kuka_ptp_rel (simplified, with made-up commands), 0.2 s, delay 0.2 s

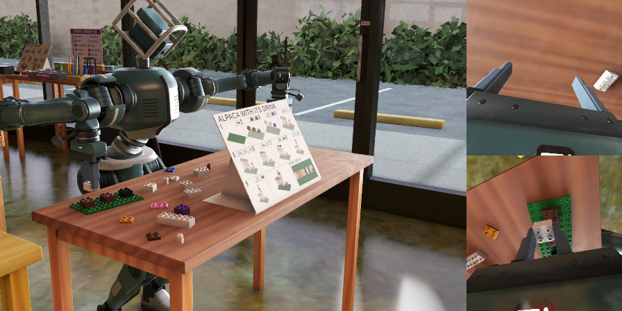R joints 117 95 -110 112 -89 97 -70, 336 -467 78, 1 0 -100, -100 3 -1, 30. L joints 111 79 -100 113 98 -98 34, 380 382 117, 0 0 -100, 0 -100 0, 110. Torso joints 221. Base. Camera 1520 -1263 503, -62 74 -24, 77 64 1

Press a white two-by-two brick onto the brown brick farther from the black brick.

R: PTP_REL {A1 -0.44, A2 0.40, A3 -0.32, A4 0.25, A5 -0.44, A6 -1.03, A7 0.11}
R: GRIP(0.2)
